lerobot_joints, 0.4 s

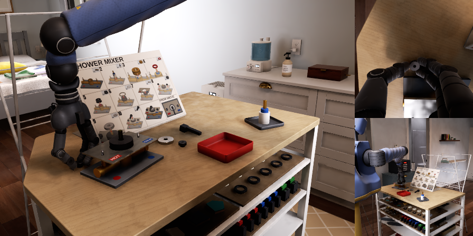R joints 95 -11 -125 50 -65 26 -110, 899 174 24, 0 -2 -100, -8 -100 2, 15, tips 0 -21 176, 15 17 178, -15 16 178. Torso joints 743. Camera 233 694 420, 50 -80 -33, -85 -52 -4
{"j1.pos": 94.7, "j2.pos": -10.8, "j3.pos": -125.4, "j4.pos": 50.4, "j5.pos": -65.1, "j6.pos": 25.9, "j7.pos": -110.4, "grip.pos": 10, "thumb_x.pos": 0.0, "thumb_y.pos": -20.9, "thumb_z.pos": 176.4, "index_x.pos": 15.2, "index_y.pos": 17.1, "index_z.pos": 178.5, "middle_x.pos": -15.2, "middle_y.pos": 16.1, "middle_z.pos": 178.3, "t1.pos": 743.2}

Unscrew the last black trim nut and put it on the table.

{"j1.pos": 96.0, "j2.pos": -9.8, "j3.pos": -120.8, "j4.pos": 50.4, "j5.pos": -70.0, "j6.pos": 24.6, "j7.pos": -96.8, "grip.pos": 31, "thumb_x.pos": 0.0, "thumb_y.pos": -40.2, "thumb_z.pos": 176.3, "index_x.pos": 15.2, "index_y.pos": 37.8, "index_z.pos": 178.4, "middle_x.pos": -15.2, "middle_y.pos": 37.3, "middle_z.pos": 178.2, "t1.pos": 743.2}
